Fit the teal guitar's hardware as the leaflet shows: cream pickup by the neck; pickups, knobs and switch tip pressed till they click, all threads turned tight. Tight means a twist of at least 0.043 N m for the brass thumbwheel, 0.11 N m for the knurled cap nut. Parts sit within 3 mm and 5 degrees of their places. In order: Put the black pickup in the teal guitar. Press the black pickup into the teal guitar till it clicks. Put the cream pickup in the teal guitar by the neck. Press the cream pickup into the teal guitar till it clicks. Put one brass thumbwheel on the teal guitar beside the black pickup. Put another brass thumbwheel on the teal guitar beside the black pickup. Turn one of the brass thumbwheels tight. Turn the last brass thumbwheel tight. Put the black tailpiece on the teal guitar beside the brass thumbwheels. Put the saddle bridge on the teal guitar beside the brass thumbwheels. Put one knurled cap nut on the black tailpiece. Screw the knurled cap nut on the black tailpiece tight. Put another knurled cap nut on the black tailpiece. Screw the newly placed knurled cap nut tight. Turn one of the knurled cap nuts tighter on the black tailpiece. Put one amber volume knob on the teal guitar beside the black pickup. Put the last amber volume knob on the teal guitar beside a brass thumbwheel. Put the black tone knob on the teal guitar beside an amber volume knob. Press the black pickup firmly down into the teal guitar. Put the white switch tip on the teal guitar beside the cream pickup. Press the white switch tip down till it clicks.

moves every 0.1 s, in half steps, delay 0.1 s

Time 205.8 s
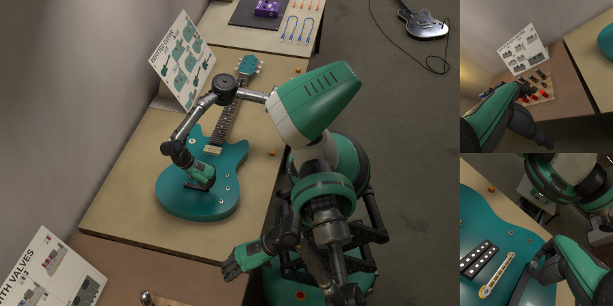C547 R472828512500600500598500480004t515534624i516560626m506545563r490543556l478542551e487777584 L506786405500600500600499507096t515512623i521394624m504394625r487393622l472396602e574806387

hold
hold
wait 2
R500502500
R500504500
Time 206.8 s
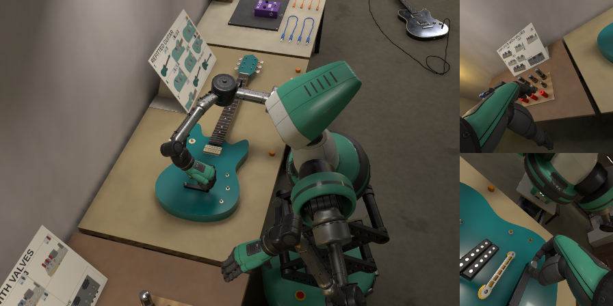C547 R472829512500600500598500480005t515533624i516560626m506545563r490543556l478542551e487777583 L506786405500600500600499507096t515512623i521394624m504394625r487393622l472396602e574806387

R500502500500596502500t502513496
R500500504498624502500e541484608
R500500504498626502500i502488496
R500500502498628502500e556466593
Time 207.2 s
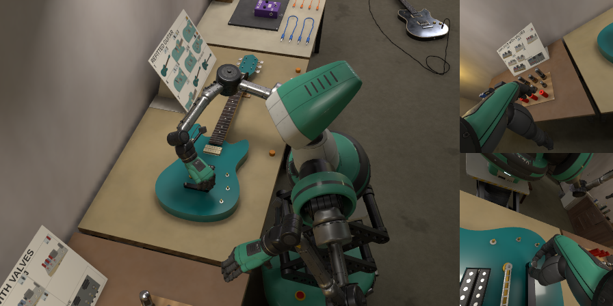C547 R472829512500600501559501420004t515534624i516559625m506545563r490543556l478542551e494774601 L506786405501600500600499507096t515512623i521394624m504394625r487393622l472396602e574806387

R500500502498624502500e558446573
R500498502496610502500
R500498502496596504500
R500498500498586504500e538424501
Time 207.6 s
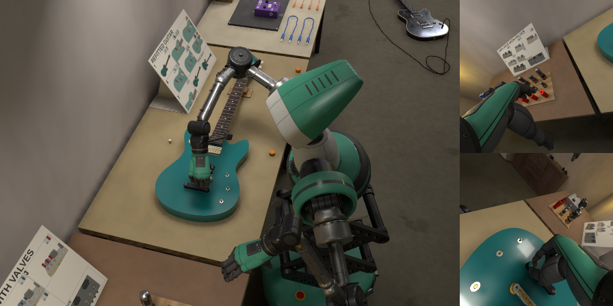C547 R472829512500600500494500400004t515534624i516559626m506545563r490543556l478542551e502766610 L506786405500600500600499507096t515512623i521394624m504394625r487393622l472396602e574806387

R500496500500580502500
R500498500500576502500e520440476
R500496500500574502500e503478486
R500498500498580502500e481518490
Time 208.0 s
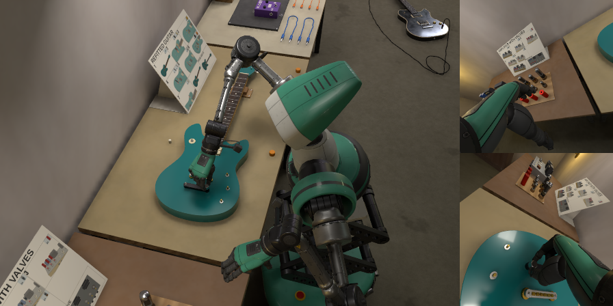C547 R472829512500600500438500421004t515534624i516559626m506545563r490543556l478542551e508752608 L506786404500600500600500507096t515512623i521394624m504394625r487393622l472396602e574806387

R500496498498594502500e466520471
R500496498498608502500
R500496496500618502500e463472402
R500494496500624502500e467464381
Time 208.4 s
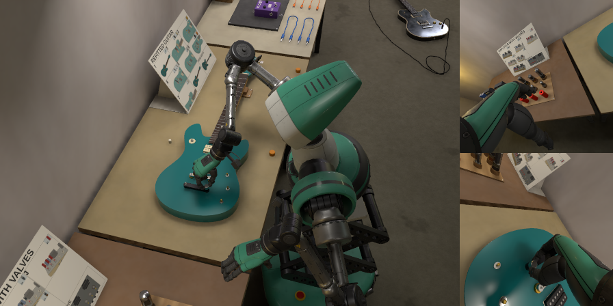C547 R472829512501600499405500470004t515533624i516559626m506545563r490543556l478542551e503754603 L506786405501600500600499507096t515512623i521394624m504394625r487393622l472396602e574806387

R498494496500628502500t504513496
R498494498500628502500e475490377
R500496498500628500500e480502386
R500496498500626500500e493498397
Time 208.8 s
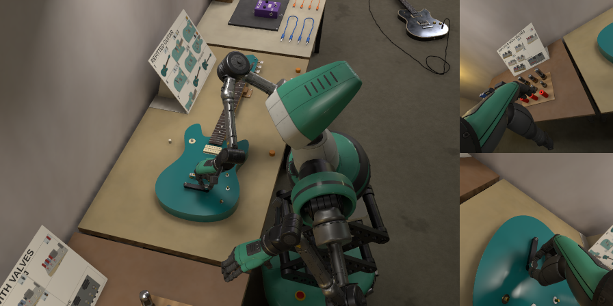C547 R472830512500600499422500563004t515533624i516559625m506545563r490543556l478542551e496750575 L506786405501600500600499507096t515512623i521394624m504394625r487393622l472396602e574806387

R500496498500626500500
R500496498500612500500
R500496498500570498500
R500496498
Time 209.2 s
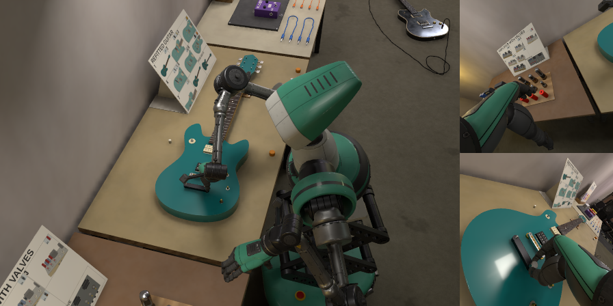C547 R472830512499600500483500598004t515534624i516559626m506545563r490543556l478542551e494753563 L506786405500600500600499507096t515512623i521394624m504394625r487393622l472396602e574806387

hold
hold
Rt504512497i501489496
R500496498500496498500t502505499i501495499
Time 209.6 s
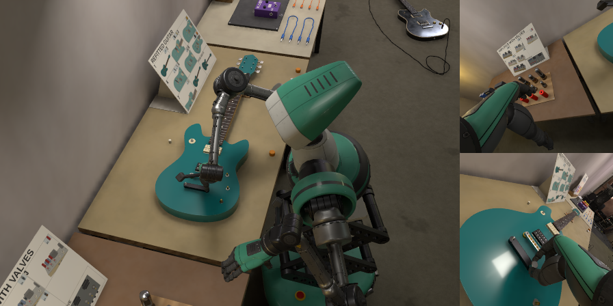C547 R472830512499600500484500599004t515534624i516559626m506545563r490543556l478542551e494753562 L506786405500600500600500507096t515512623i521394624m504394625r487393622l472396602e574806387

R500496498500494498500t500499500i501500500
R502496498500484498500i500501500e504492502
R502498500500446498500t500498500i500501500
R502500500500406498500t500498500i500501500e514472543
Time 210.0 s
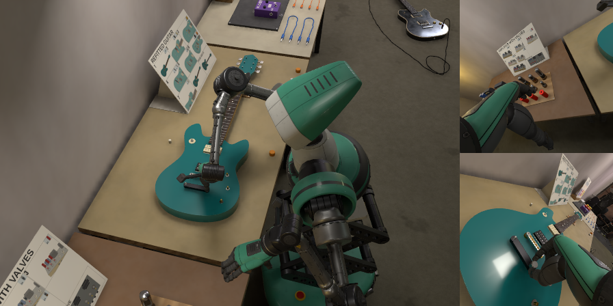C547 R472829512500600500476500597007t515532624i516562626m506545563r490543556l478542551e494752563 L506786405501600500600499507096t515512623i521394624m504394625r487393622l472396602e574806387

R502500500502382498500t500496500i500503499
R500500500502378500500t500496500i499505499m500498503r500498504l501498504
R500500500500376500500i499504500m500499504r500499503l500499503e517494600
R502500502500376498500m500499508r500498506l501498505
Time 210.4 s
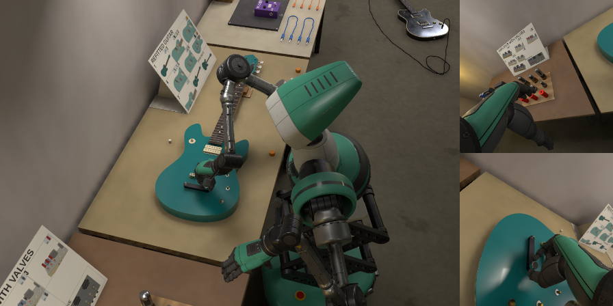C547 R471830512500600500414500551012t515528624i515566625m506544565r490542558l478540553e497748574 L506786405500600501600499507096t515512623i521394624m504394625r487393622l472396602e574806387

R502500502502376498500r500499504l500500503e525518621
R502500504502378498500m500500503r500500504l500500503
R500500504500386498500m500500502r500500502l500500502e533536607
R500502504498394498500m500500502r500500502
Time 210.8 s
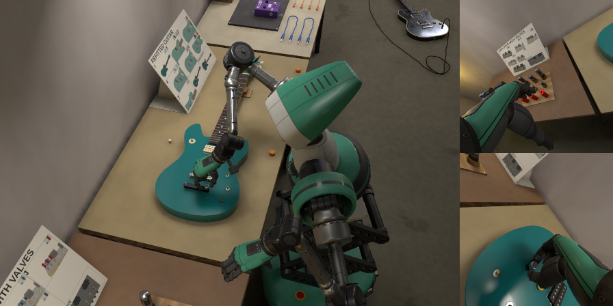C547 R472829512500600501409501459013t515527624i515567626m506543571r490541563l478540558e503753602 L506786405500600501600500507096t515512623i521394624m504394625r487393622l472396602e574806387

R500502502498402498500r500500502l501500501
R498502502498410498500m500500502r500500502l501500501
R498502500500416498500r500499501
R498500500500416498500r500499501l500499501e486572525
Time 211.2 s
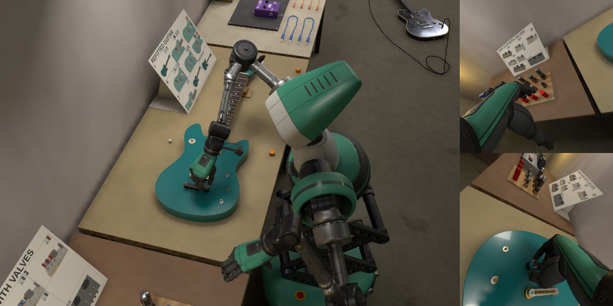C547 R472829512499600501451501413013t515527624i515567626m507543574r490541566l479539559e506761612 L506786405500600500600500507096t515512623i521394624m504394625r487393622l472396602e574806387

R500502498500412496500e471602511
R500504500498408496500e466612499
R500502500498398496500
R502502500500386496500
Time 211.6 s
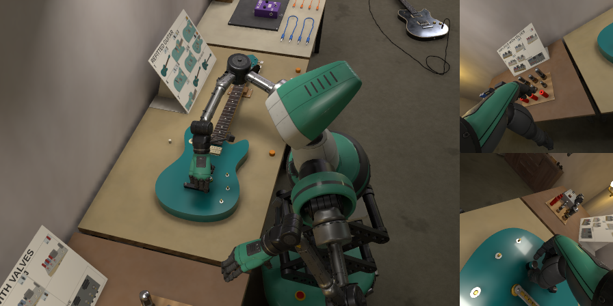C547 R472830512499600500513501401013t515527624i515567626m507543574r490540566l478539560e500779611 L506786405500600500600500507096t515512623i521394624m504394625r487393622l472396602e574806387

R502498498500378498500
R502500498500376498500t500503500i500496500
R500500498502376498500t500505500i500493500e453512393
R502500498504380498500t500505500i500493500
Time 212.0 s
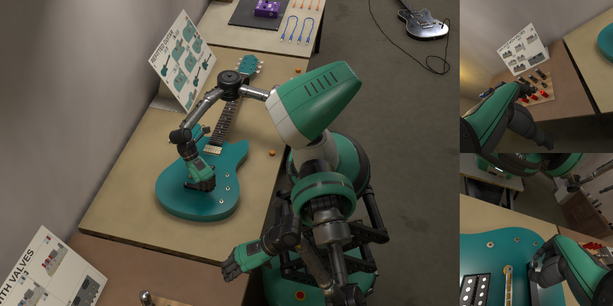C547 R472829512499600499576500435011t515529624i515565626m507543574r490540566l478539560e492785600 L506786405500600500600500507096t515512623i521394624m504394625r487393622l472396602e574806387

R502498500504416498500t500505500i501493499
R502498500502460498500t500501500i500497499
R500500502502488500500t500506498i501493498m500501499r500500499
R500500500502500500500t500511496i502489496m500500497r500500497l501501498
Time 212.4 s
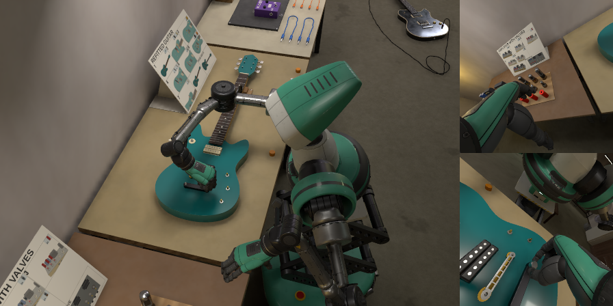C547 R472829512500600499598500479006t516531625i516560626m507543574r490540566l478539560e487786585 L506786405501600500600499507096t515512623i521394624m504394625r487393622l472396602e574806387

R500500500502540500500t500514495i502486495e509494533
R500500500500588502500m500500497r500500497l501501497
R500500502500618502500t501513496m500500497r500500497e537492604
R500500502498626502500m500500497r500500497l500500498
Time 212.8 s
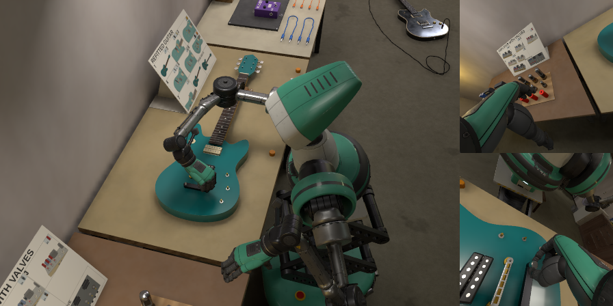C547 R472830512499600501577501436004t513533624i516558625m507544570r490540562l479540556e491785596 L506786405500600501600499507096t515512623i521394624m504394625r487393622l472396602e574806387

R498498502498628502500t504512497m500500497r500500497l500500498e553476599
R498498502498628502500
R498498502498616502500m500500497r500501497l500501498e549448563
R500498502496604502500
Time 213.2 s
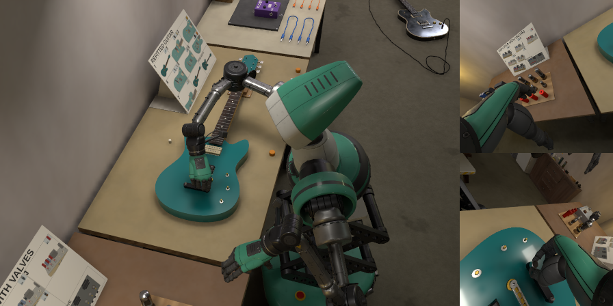C547 R472830512500600501503501400003t514533624i516559625m507544567r490540559l479540554e500779612 L506786405501600501600499507096t515512623i521394624m504394625r487393622l472396602e574806387

R500496502498596502500m500500497r500501498l500501498
R500496502498594502500
R500496500500594504500m500501498r500501499l500501498e505446486
R502496500500598504500
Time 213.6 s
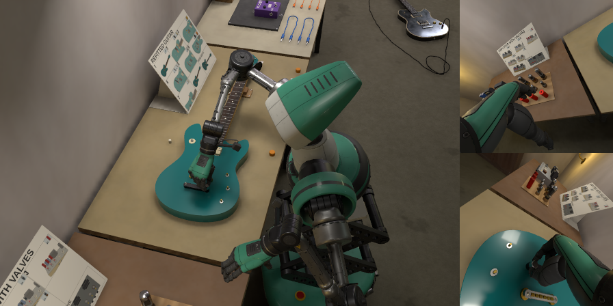C547 R472830512501600500442501419004t515533624i516559625m507544564r490541557l478541552e504770614 L506786405501600500600499507096t515512623i521394624m504394625r487393622l472396602e574806387

R502496500500604502500e479452446
R500494500500612502500r499501499
R500494498500618504500e459458398
R500494498500624504500
